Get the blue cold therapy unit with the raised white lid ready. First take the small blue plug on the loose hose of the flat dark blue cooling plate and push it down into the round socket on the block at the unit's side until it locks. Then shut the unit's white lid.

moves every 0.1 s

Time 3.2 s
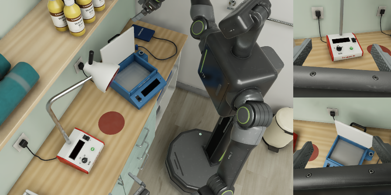C557 R486702502434573517522496598110e554669558 L469792328425507566566505575110e577781322

R502500501500500500460 L501499500
R503501501498503500460
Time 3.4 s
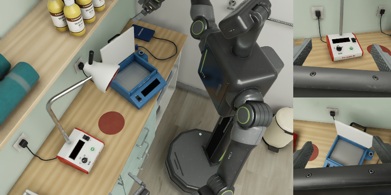C557 R486702502434573518522497597110e554670558 L469792328425507566566505575110e577781322

R504504502495507499460
R505508502492512498500
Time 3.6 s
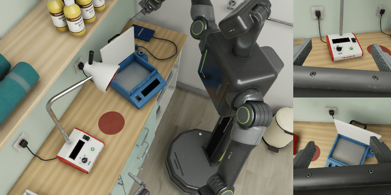C557 R487703503437575518529501596093e555668558 L469792328425507566566505575110e577781322

R506512502489518498460
R507514502487523498470
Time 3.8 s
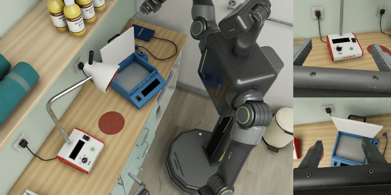C557 R488707503441578521544509589064e558663555 L469792328425507566566505575110e577781322

R507517501487525498500
R506520502487527498500
